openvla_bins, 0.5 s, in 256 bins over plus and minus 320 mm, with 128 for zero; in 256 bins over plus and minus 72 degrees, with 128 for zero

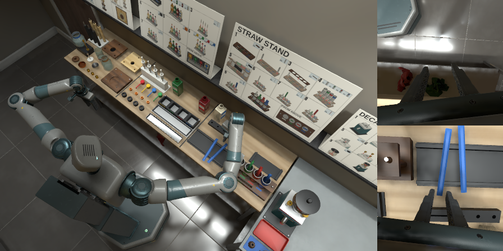R 242 105 1537, -8 54 84, -69 -64 34, 28. L -652 -131 1657, 2 45 89, -88 -41 22, 55. Base. Camera 1488, -2 -46 -89

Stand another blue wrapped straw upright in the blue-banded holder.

127 130 131 128 128 127 49 128 128 128 128 128 128 110 128 128 128
